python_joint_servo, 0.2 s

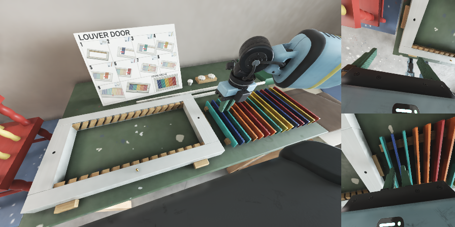R joints 132 66 -98 120 -85 90 54, 439 -315 919, 2 0 -100, 0 -100 0, 16. L joints 147 80 -89 131 113 -107 55, 341 352 1029, 0 0 -100, 0 -100 0, 110. Torso joints 363. Base. Camera 203 -21 1259, 61 -18 -77, -28 -96 0
right.servo_j([2.312, 1.156, -1.715, 2.102, -1.484, 1.564, 0.935])
right.gripper.move(0.016)
left.servo_j([2.565, 1.389, -1.547, 2.288, 1.965, -1.869, 0.961])
left.gripper.move(0.110)
torso.move(0.363)
base.move(0.000, 0.000, 0.000)

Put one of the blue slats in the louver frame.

right.servo_j([2.303, 1.158, -1.719, 2.105, -1.494, 1.556, 0.936])
left.servo_j([2.565, 1.386, -1.547, 2.287, 1.965, -1.871, 0.964])
